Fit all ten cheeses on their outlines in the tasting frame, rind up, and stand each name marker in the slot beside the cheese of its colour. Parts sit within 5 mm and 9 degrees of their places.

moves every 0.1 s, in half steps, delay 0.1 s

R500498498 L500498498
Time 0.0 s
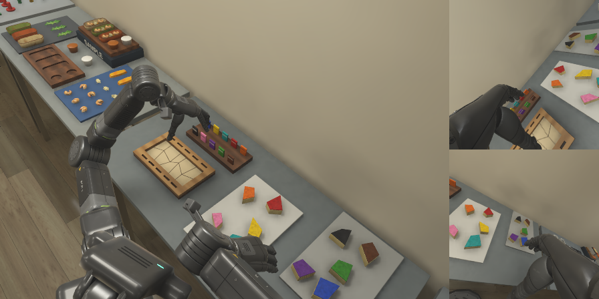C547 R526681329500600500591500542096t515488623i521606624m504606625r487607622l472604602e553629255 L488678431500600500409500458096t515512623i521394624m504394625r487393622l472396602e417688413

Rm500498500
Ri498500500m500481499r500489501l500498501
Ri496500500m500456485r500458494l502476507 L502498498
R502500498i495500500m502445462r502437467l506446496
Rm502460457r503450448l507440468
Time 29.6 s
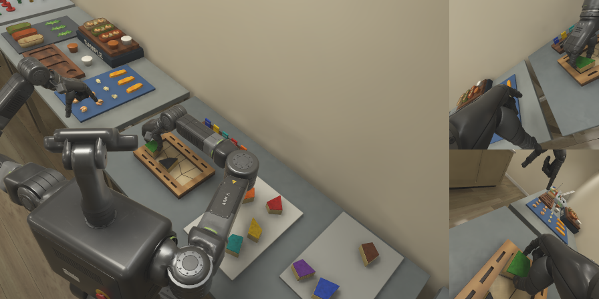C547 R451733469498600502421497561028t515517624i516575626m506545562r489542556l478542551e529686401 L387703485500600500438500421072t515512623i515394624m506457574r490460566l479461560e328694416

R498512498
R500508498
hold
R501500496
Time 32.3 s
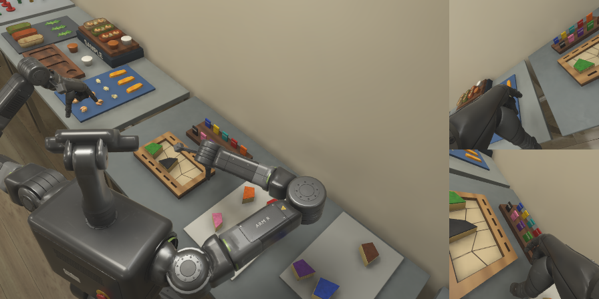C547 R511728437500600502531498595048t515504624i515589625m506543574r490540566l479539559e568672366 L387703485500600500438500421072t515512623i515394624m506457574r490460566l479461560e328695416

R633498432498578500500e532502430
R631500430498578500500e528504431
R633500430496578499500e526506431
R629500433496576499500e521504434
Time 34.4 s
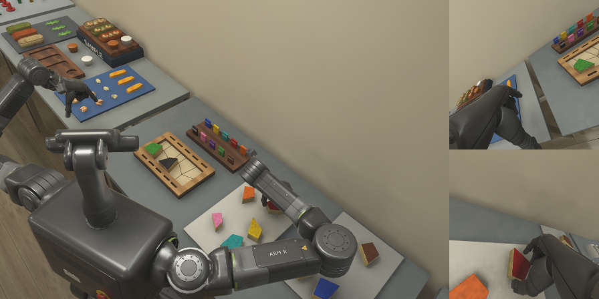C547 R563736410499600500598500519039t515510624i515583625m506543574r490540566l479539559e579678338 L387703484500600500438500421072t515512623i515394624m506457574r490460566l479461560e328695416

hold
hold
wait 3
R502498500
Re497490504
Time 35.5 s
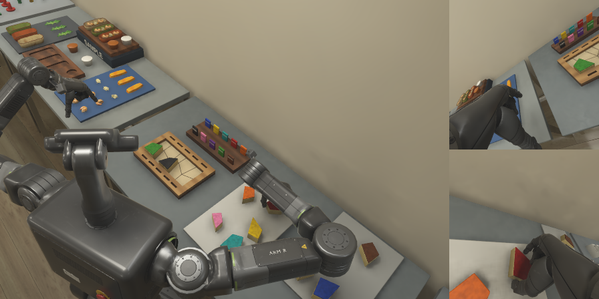C547 R563737410500600500598500519039t515509624i515583625m506543574r490540567l479539559e579677338 L387703484500600500438500421072t515512623i515394624m506457574r490460566l479461560e328694416

Rt500505500i500495500
hold
R500502500i500495500
Rt500504500i500495500
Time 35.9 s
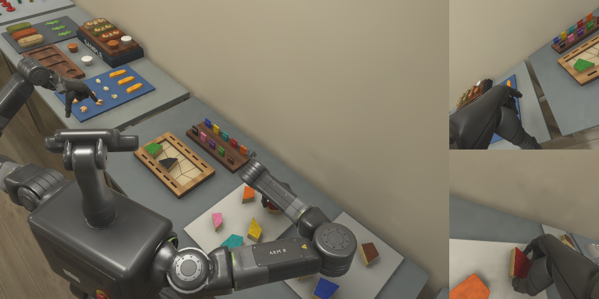C547 R563737410499600500598500519033t515513624i515579625m506543574r490540567l479539559e579677338 L387703484500600500438500421072t515512623i515394624m506457574r490460566l479461560e328694416

Ri500495500
R502498498t500499500i499500500
Rt500504500i500497500m500500499r500500499
Rt501509499i501492499m500500497r500500497l500500497
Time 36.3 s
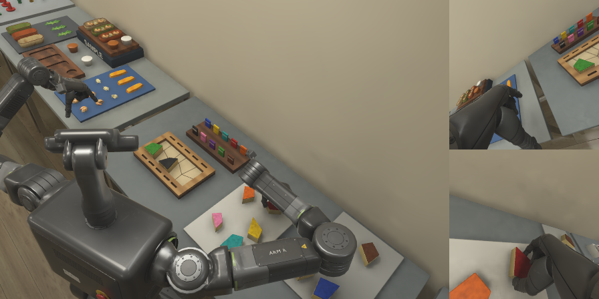C547 R563737410499600500598500519032t515514624i515577625m506543574r490540567l479539559e579678338 L387703484500600500438500421072t515512623i515394624m506457574r490460566l479461560e328694416

R502492498t500511499i501491499
R500476498t500511499i501489499m500500497r500500497
R493456503500500498500m500500497r500500497l501501498
R480440509500498498500i501489498m500500497r500500497l501501498
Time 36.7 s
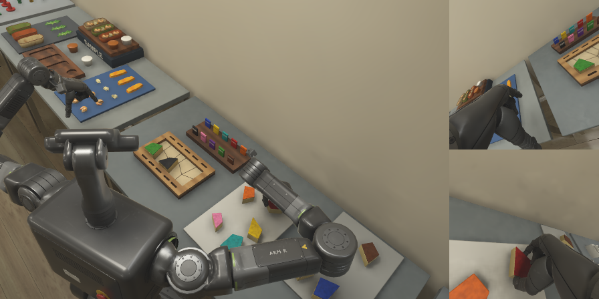C547 R563735410499600500598500519029t515516624i515576626m506543571r490540563l479540557e579677338 L387703485500600500438500421072t515512623i515394624m506457574r490460566l479461560e328695416

R454444524500494500500m500500497r500500497l501501498
R422466537500490500500m500500497r500500497l500500498
R392486551500486500500e466470600
R376498559500482500500m500500497r500501497l500500498e449458616
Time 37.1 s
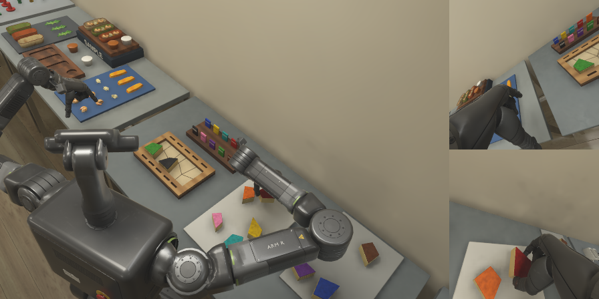C547 R552726416500600501597500523029t515516625i515575625m506543567r490540559l479541554e577673345 L387703484500600500438500421072t515512623i515394624m506457574r490460566l479461560e328694416

R368498564500482502500e431444619
R368498564500482502500e419448616
R368498564500482500500m500501498r500501499l500501499
R368498564500482500500
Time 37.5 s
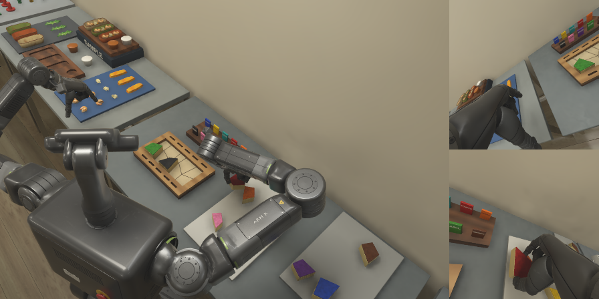C547 R526726428500600500594500534029t515516625i515575625m506543564r490541557l479541552e565664368 L387703485500600500438500421072t515512623i515394624m506457574r490460566l479461560e328695416

R368498564500482500500e403500599
R368498562502482502500m500501500r499501499e399502589
R368498562502482502500e396504578
R366498562502482502500e387504571
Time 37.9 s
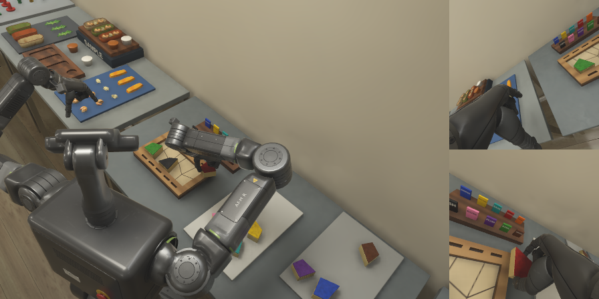C547 R501726441500600500589500545030t515516625i515575625m506545563r490542556l478542551e547663387 L387703485500600500438500421072t515512623i515394624m506457574r490460566l479461560e328695416

R368498562502482500500e390524563
R368498564502480500500e386550561
R378498560500482500500
R389496553500484500500
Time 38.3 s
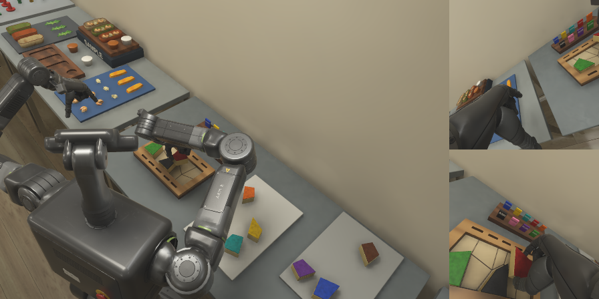C547 R475726454500600500583500556030t515516625i515575625m506545563r490542556l478542551e525667400 L387703485500600500438500421072t515512623i515394624m506457574r490460566l479461560e328695416

R416498539502488500500
R448504523
R478506511
R497504504502498502500
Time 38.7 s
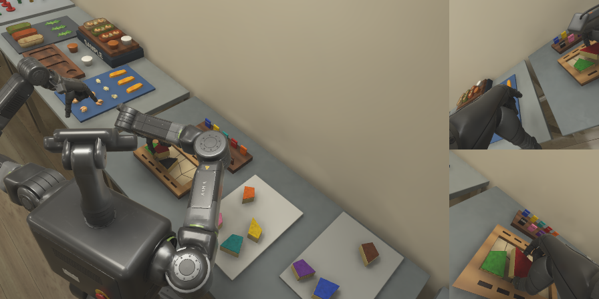C547 R459727461501600499579500562030t515516625i515575625m506545563r490542556l478542551e508671405 L387703485500600500438500421072t515512623i515394624m506457574r490460566l479461560e328694416

R502502500
hold
hold
R503498496
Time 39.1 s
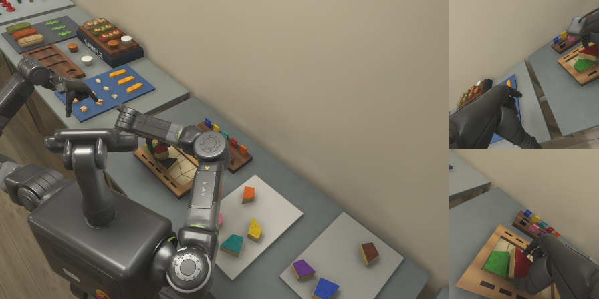C547 R459728462500600500578500562030t515516625i515575625m506545563r490542556l478542551e508672405 L387703485500600500438500421072t515512623i515394624m506457574r490460566l479461560e328694416

hold
hold
R502498498
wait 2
R502500498
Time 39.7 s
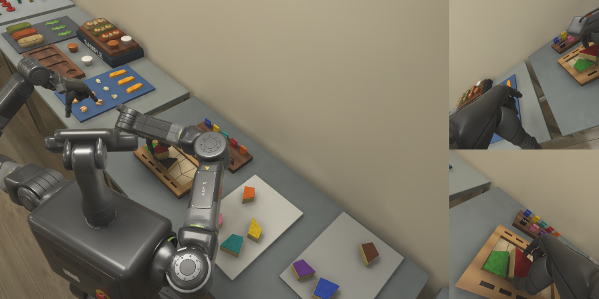C547 R459728461500600500578500562030t515516625i515575625m506545563r490542556l478542551e508672405 L387703485500600500438500421072t515512623i515394624m506457574r490460566l479461560e328694416

R502502498500502500500
R504506499
R502512498
R500516498
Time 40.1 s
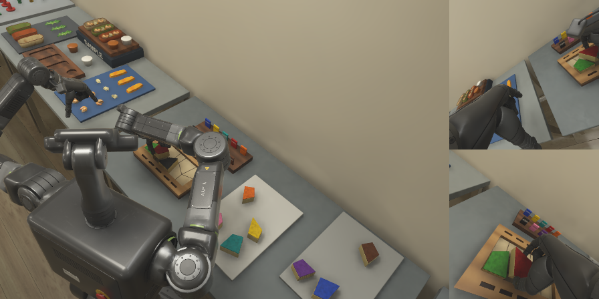C547 R459729462500600500579500561030t515516625i515575625m506545563r490542556l478542551e508673405 L387703485500600500438500421072t515512623i515394624m506457574r490460566l479461560e328694416

R498518498
R500518498e495524503
R501518496e497530504
R501518496
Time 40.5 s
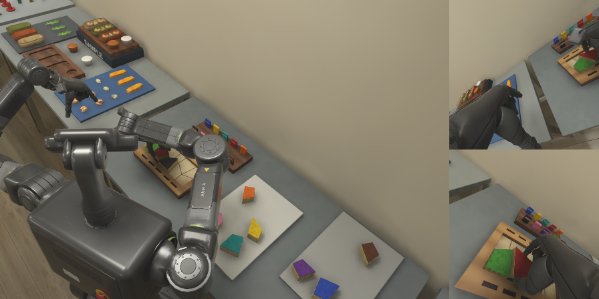C547 R459733462500600500579500561030t515516625i515575625m506545563r490542556l478542551e508676406 L387703485500600500438500421072t515512623i515394624m506457574r490460566l479461560e328694416

R499516496
R499512496t501511498i501490499r500501500
R499508496
R500504498
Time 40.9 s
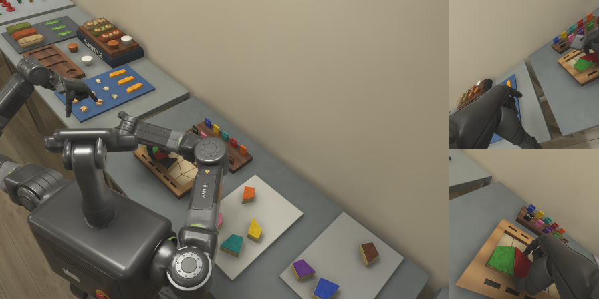C547 R459736461500600500579500561030t515516624i515576625m506545563r490543556l478542551e508679406 L387703485500600500438500421072t515512623i515394624m506457574r490460566l479461560e328694416

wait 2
Rt501505500i501495500 Lt500495501i500505501
R500498498t500501500i500501500 Lt500489502i500510502
Rt500499500 Lt500489501i500512501
Rt500499500i500502500 Lt500488500i500513500
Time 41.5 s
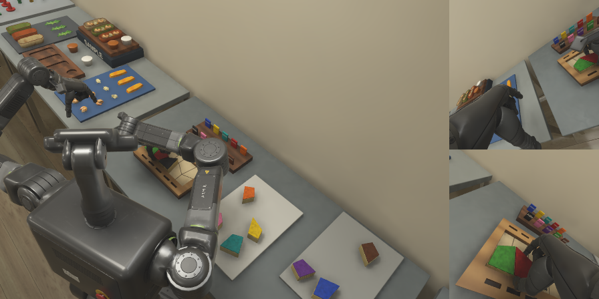C547 R459737461500600500579500561031t515515624i515576626m506545563r490543556l478542551e508680406 L387703485500600500438500421063t515507624i515400625m506457574r490460566l479461560e328694416

R502498498t500498500i500502500 Lt500490500i500511500e503510505
Rt500497500i500502500 Lt500489500i500512500e507522507
Rt500492500i500508500m500499504r500499502l500499501 Lt500490500i500505500e510528512
Rt500492500i500509500m500500506r500498506l501497503 Lt500497500i500505500e512530512
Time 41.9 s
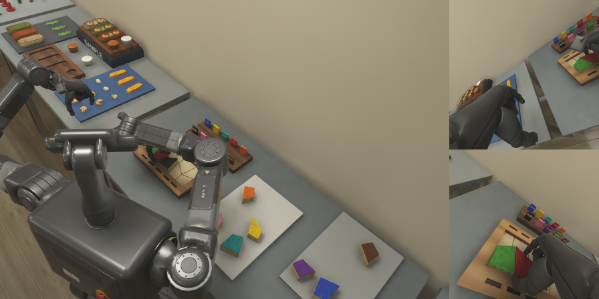C547 R459737461500600500579500561034t515513624i515579626m506545563r490543556l478542551e508680406 L387703485500600500438500421041t515493625i515416626m506457574r490460566l479461560e329696417

Rm500500506r500499505l501498505 Lt500497500e514532514
Rm500500506l500499503 Lt500502500i500501500e518534517
Rm500499505r500500502l500500502 Lt500496500i500505500m500500499r500500499l500500499e520534519
Rm500499504r500500502l500500502 Lt500499500i500501500m500499500r499500500l501500500e525540522
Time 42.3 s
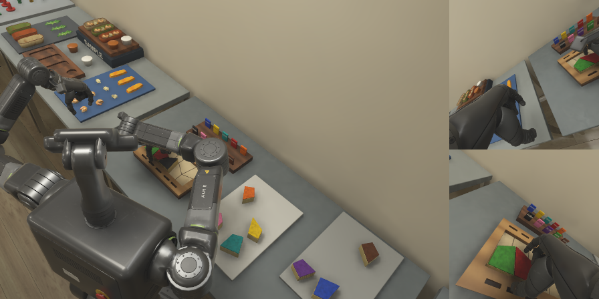C547 R459737461500600500579500561046t515505624i515588626m506545570r490541562l479539556e508680406 L387703485500600500438500421034t515488625i515420626m506457574r490460566l479461560e331701420

R500496498r500500502 L502498498t500498500i500503500r499500500e527542522
R500484498r500500502l501500502 L509500495t500499500i500498500m500500501r500500501
R503470496 L520504489500502500500
R512456490500496498500r500499501l500500502 L546508474502504500500
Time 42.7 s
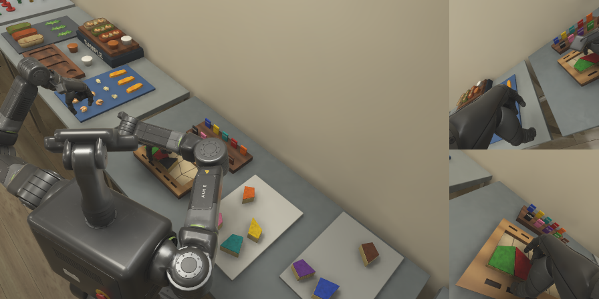C547 R459736461500600500579500561046t515505624i515588626m506544574r490541564l478539558e508679406 L387704485500600500438500421032t515486625i515423626m506456574r490460566l479461560e336708424

R525454481500492498500r500499501 L577514456502510500500e502496502
R552466463500482500500l500500501 L607518440500512500500e499484506
R579484444500474502500r500500501 L625518431500516500500e507476519
R601496427500466502500 L634518426500516500500e527488538
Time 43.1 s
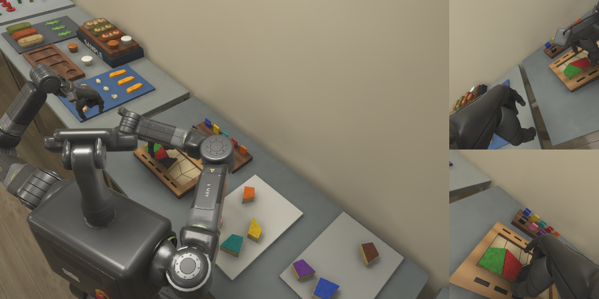C547 R463729458501600500575500566046t515505624i515588626m506544574r490540565l478539560e514675405 L400707478500600500434500425032t515486625i515421626m506456575r490460567l479461560e336707424

R610498419500462500500 L634518424500516500500e554512558
R613498413500460500500 L632516422500516498500e581534570
R612500411498458500500 L629518419498516498500
R610498410498458500500e634498384 L625518417500516498500e603524569
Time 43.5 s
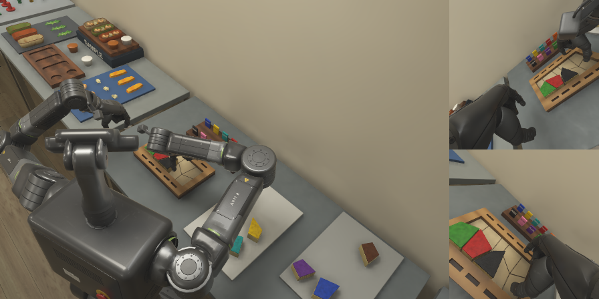C547 R484728443500600501557499582046t515505624i515588626m506544574r490540566l478539560e543673393 L425711463499600501427500432032t515486625i515421626m506456575r490460567l479461560e346708435

R610498408498460500500e627502362 L625518415500516500500e610508568
R610498407500460500500e615506341 L623518412500516500500e610492562
R610498405500460500500e602516319 L624518410500516500500e615478557
R610498405500460500500e583522300 L622520408500516500500e624476550
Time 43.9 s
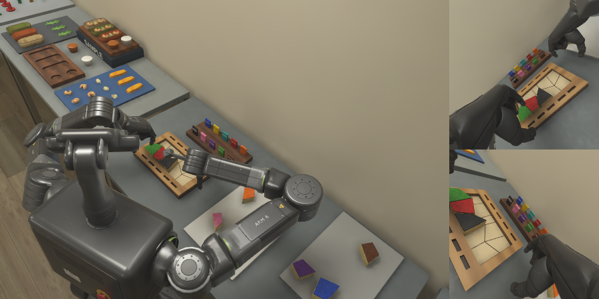C547 R505728426500600500532500595046t515505624i515588626m506544574r490540566l478539560e568674367 L450715447500600500420500440032t515486625i515421626m506456575r490460567l479461560e367710448

R611498403498458500500e559528282 L620520406500516500500e636474541
R611498403498458500500e530530276 L618520406498516500500e648486527
R607498402500460500500e499532282 L616518405500516498500e643474514
R605498402500460500500 L615520403500516498500e643478500
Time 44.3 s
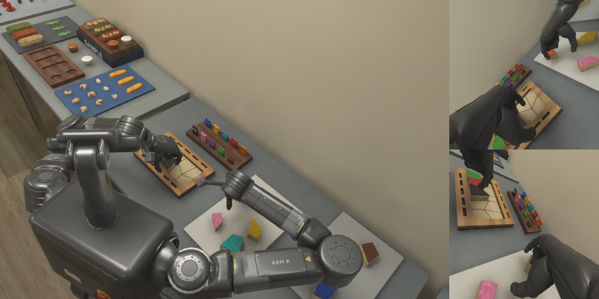C547 R526728408500600500505500600046t515505624i515588626m506544574r490540566l479539560e580679326 L473719430499600500414499449032t515486625i515421626m506456575r490460567l479461560e394706456

R605498400500460500500 L615520401500516498500e648484485
R605498398500458498500 L613520399498516500500e643480474
R603498397500458498500 L611518401500516498500e632472466
R601498397500456498500 L600518407500514498500e617478458
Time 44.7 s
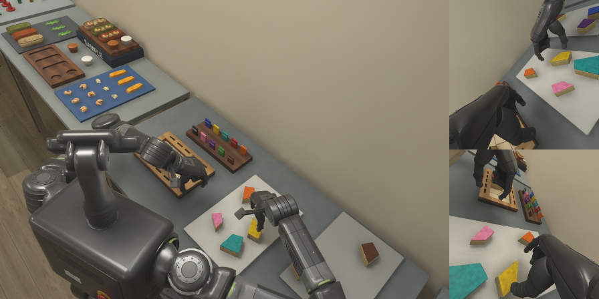C547 R546728388499600500479500598046t515505624i515588626m506544574r490540566l479539560e573685290 L496723410499600500409499459032t515485625i515421626m506456575r490460567l479461560e422702454

R599498397498456500500 L586518419500512498500e599494453
R598498395498458500500 L558516444498508498500e566496465
R598498395498458500500 L533510468498506498500e535490481
R594498394498458498500 L512504490e513490494
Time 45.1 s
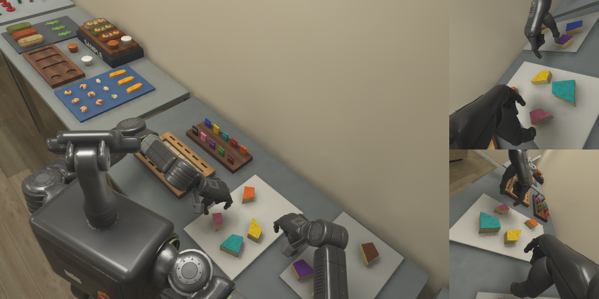C547 R566728368499600501453499588046t515505624i515588626m506544574r490540566l479539560e563690274 L513727394499600501406500466032t515485625i515421626m506456575r490460567l479461560e442698446

R594498394498458498500
R586498403498462500500
R575498416498466500500
R548498444496476499500 L498498502
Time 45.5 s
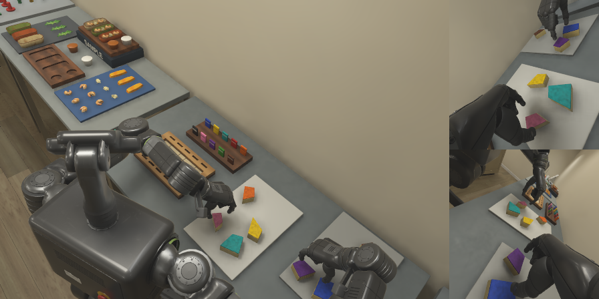C547 R585728347499600502432498573046t515505624i515588626m506544574r490540566l479539560e560691271 L515728393500600501405500467032t515485625i515421626m506456575r490460567l479461560e443697445

R527498467496484497500
R510498487
hold
hold
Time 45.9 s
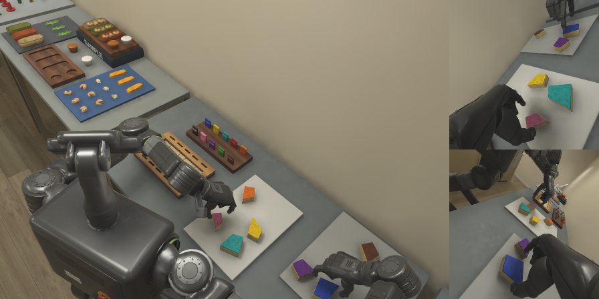C547 R592728339500600501424499564046t515505624i515588626m506544574r490540566l479539560e561690272 L515727393500600500405500467032t515485625i515421626m506456575r490460567l479461560e443697445

hold
hold
hold
R497498504 L495500503
R495498505
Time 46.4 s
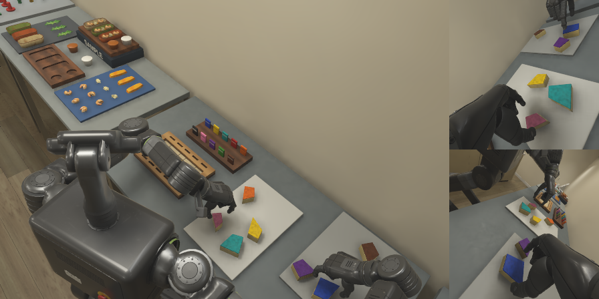C547 R592728339500600500423500564046t515505624i515588626m506544574r490540566l479539560e561690272 L515727393500600500405500467032t515485625i515421626m506456575r490460567l479461560e443697445

hold
hold
hold
L495516505t500496500i500504500
L493532507t500495500i500505500
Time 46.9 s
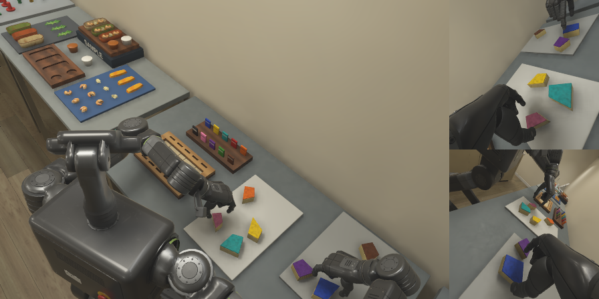C547 R591728339500600500423500564046t515505624i515588626m506544574r490540566l479539560e561690272 L515728393500600500405500467032t515485625i515421626m506456575r490460567l479461560e442697446

L493540505t500495500
L498534502t500495499i500504499m500500499r500500499l500500499
L498528502t500499500i500501500l499500500
L498522502t500497499i500504499l500500499
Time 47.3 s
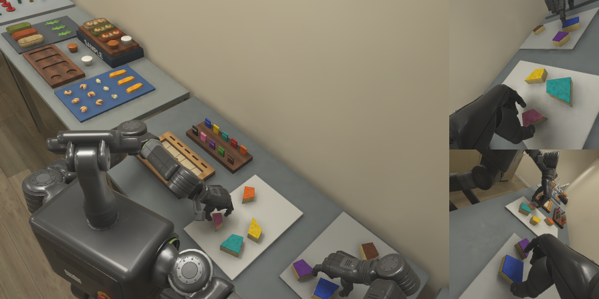C547 R591728339500600500423500564046t515505624i515588626m506544574r490540566l479539560e561690272 L514734394500600500405500468024t515480625i516426625m506457574r490460566l479461560e440701446

Lt499501500i499500500l500500501
Lm500500501l501500500
hold
Lt500501500
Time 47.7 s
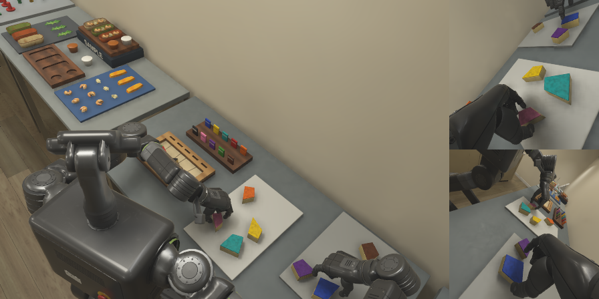C547 R591728339500600500423500564046t515505624i515588626m506544574r490540566l479539560e561690272 L514737394500600500405500467023t515480624i515427625m506457574r490460566l479461559e440703446

hold
L500500500t500495500i500504500
Lt500495500
Li500504500
Lt500496500i500504500
Li500504500
Lt500496500i500504500
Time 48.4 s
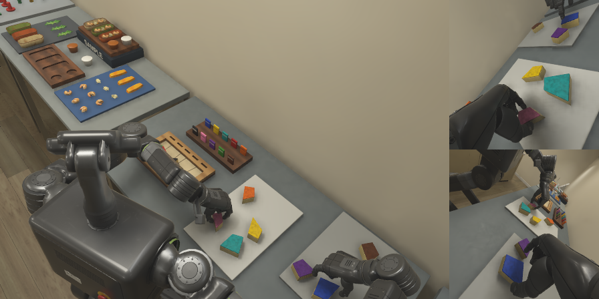C547 R591728339500600500423500564046t515505624i515588626m506544574r490540566l479539560e561690272 L514737394500600500405500467016t515475624i515431625m506457574r490460566l479461559e440703446

Lt500499500i500502500
Lt501495499i501506499m500500498r500499499l500500499
Lt501491497i501510497m500500497r500500497l500500497
Lm500500497
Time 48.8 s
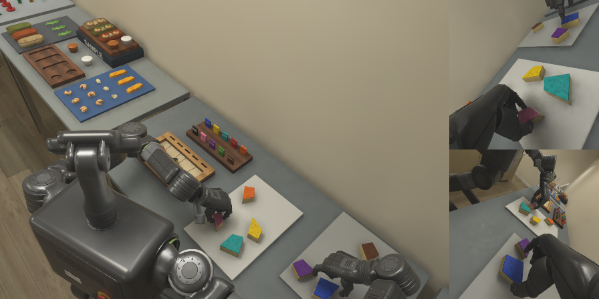C547 R591728339500600500423500564046t515505624i515588626m506544574r490540566l479539560e561690272 L514737394500600500405500467014t515473624i515432626m506457574r490460565l479461559e440703446

L498492500t500490498i501510498m500500497r500500497l501500497
L498478500m500500497r500500497
L495458507500502500500m500500497r500500497l501499498
L490440517500506502500m500500497r500500497l500500498
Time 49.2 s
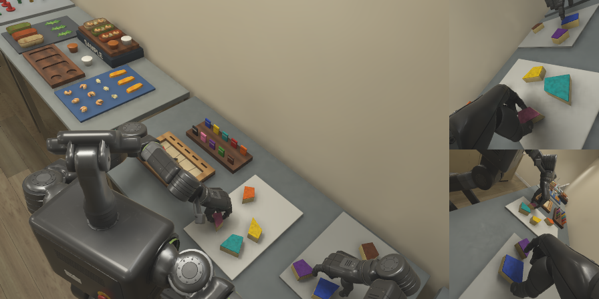C547 R591728339500600500423500564046t515505624i515588626m506544574r490540566l479539560e561690272 L514736394500600500405500467013t515473624i515434625m506457570r490460562l479461556e440703446

L478442539500514500500
L462462567500524500500m500500497r500499497l500500498
L446484595500534500500
L436496612498542500500m500500497l500499498
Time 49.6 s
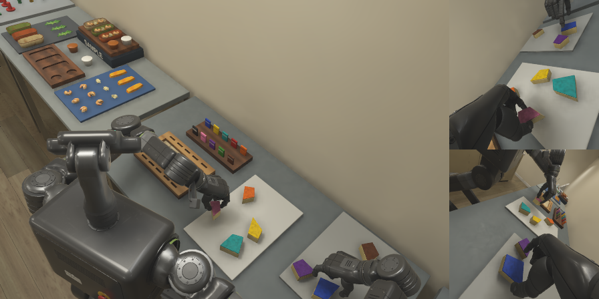C547 R591728339500600500423500564046t515505624i515588626m506544574r490540566l479539560e561690272 L511726400500600501403500476013t515473624i515433626m506456566r490460559l479460553e433698450

L430498621498546500500
L428500623500548500500m500499498r499499499l500499499
L430500621500548500500
L430500621500548500500
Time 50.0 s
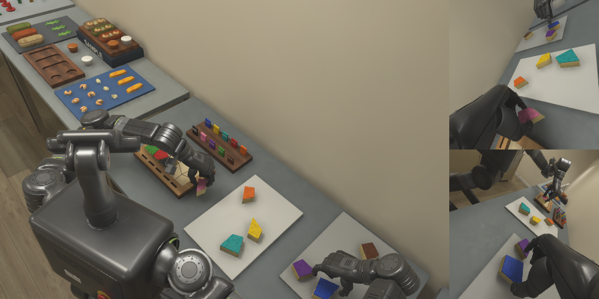C547 R591728340500600500423500564046t515505624i515588626m506544574r490540566l479539560e561690272 L498726423500600500400500505013t515473624i515433626m506456563r490459557l478459551e406700457

L430498623500548500500r500498499l500499500
L430498623500548500500
L436498612500544500500
L444498599502540500500e482492499
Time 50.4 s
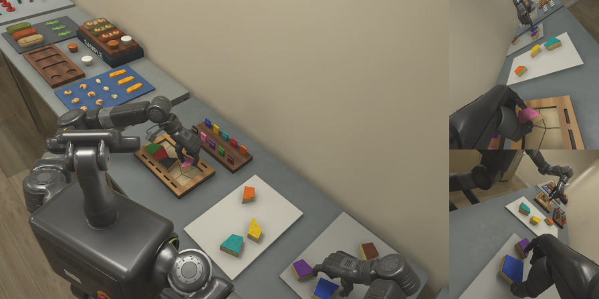C547 R591728339500600500423500564046t515505624i515588626m506544574r490540566l479539560e561690272 L485726446500600500406500535013t515473624i515433626m506455563r490457556l478458551e390701456

L457500575502530498500e494490501
L473504547502520500500
L485508520
L493506507
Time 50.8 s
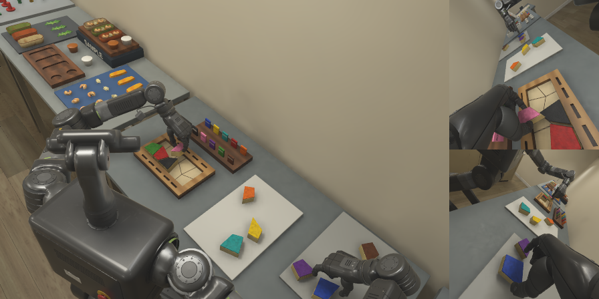C547 R591728340500600500423500564046t515505624i515588626m506544574r490540566l479539560e561690272 L476726462500600500416500554013t515473624i515433626m506455563r490457556l478458551e387700456

L498504502
hold
hold
L498500500
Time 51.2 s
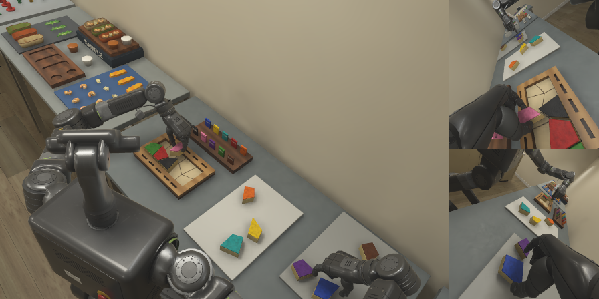C547 R591728339500600500423500564046t515505624i515588626m506544574r490540566l479539560e561690272 L476728463500600500416499555013t515473624i515433626m506455563r490457556l478458551e387701456

hold
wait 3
R498512500t500505500i500496500 L496498499498504498500
R500526500 L496502499498506498500
R498534500t500505500i500496500 L496508499498506500500
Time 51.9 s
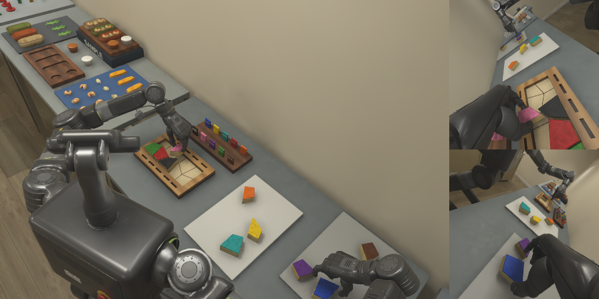C547 R591730339500600500423500564043t515507624i515586626m506544574r490540566l479539560e561690272 L476728462500600500417500556013t515473624i515433626m506455563r490457556l478458551e387701456

R498530500e499506496 L498514500
R498524500t501507500i501493500m500500498r500500498l500500498e499506496 L498518500500502500500
R500518500t500501500i500499500m500500501r500499500l501500500e500504498 L498520500500504498500
R498508500t500505500i500495500m500500499r500500499l501500499e500500498 L496520501
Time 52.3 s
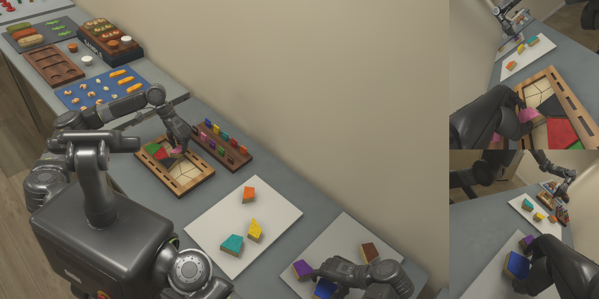C547 R592736339500600500423500564034t515513624i515580626m506544573r490540565l478539559e561691272 L476731462500600500419500558013t515473624i515433626m506455563r490457556l478458551e388703456

Rt500497500i500503500m500500501r500500501l500500501e500500498 L496520501
L498518502
Rt500497500 L500516502
L500514502
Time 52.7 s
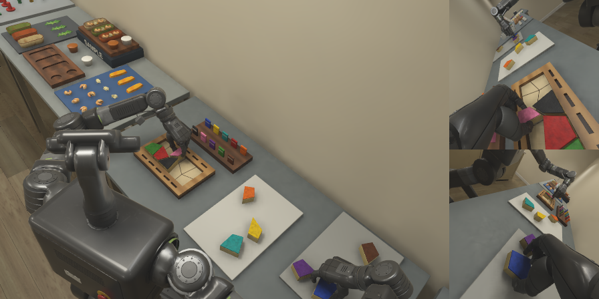C547 R591737339500600500423500564036t515512624i515582626m506544574r490540566l478539560e560691271 L475735463501600500419501559013t515473624i515433626m506455563r490457556l478458551e387704455

L500510502
hold
hold
hold
Rt500506500i500496500 Lt500495499i501505499
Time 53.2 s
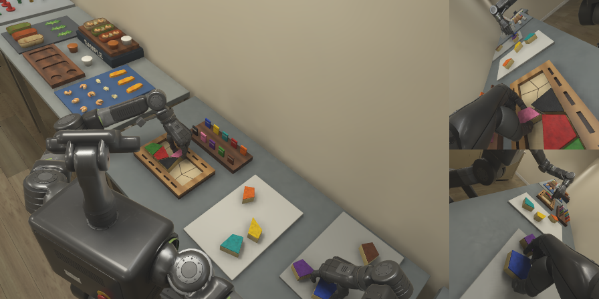C547 R591737339500600500423500564037t515511624i515583626m506544574r490540566l478539560e560691271 L476737463501600500419501559013t515473624i515433626m506455563r490457556l478458551e387705455

L498498500t501500500i500501500
R500500500i500496500 Lt500501500i500499500
Rt500504500i500495500 L498496500t500501500i500498500
Ri500495500 L498484502t500502500i500498500
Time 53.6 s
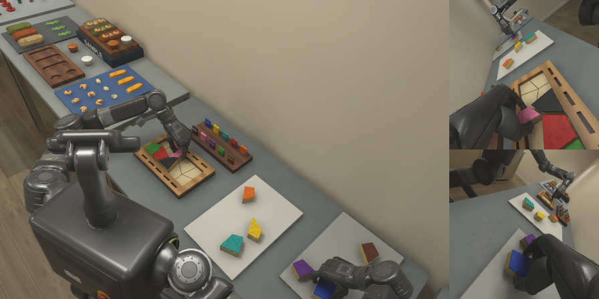C547 R592737339500600500423500564030t515517624i515579626m506544574r490540566l478539560e560691271 L476737463501600500419501559016t515474625i515432626m506455563r490457556l478458551e387705455

R498496502t500499500i500499500 L496464501500498500500t500503500i500497500
Rt500503499i500496499 L486434502500492500500t500508500i500493500m500501504r500502504l501502502
R498494500t501509499i501492499m500500497r500500497l501501498 L467410501500484500500t500513500i500488500m500502507l500501503
R498482500t501511499i501490499 L431394502500466500500t500516500i500485500m500501508r500502507l501502506e430448494
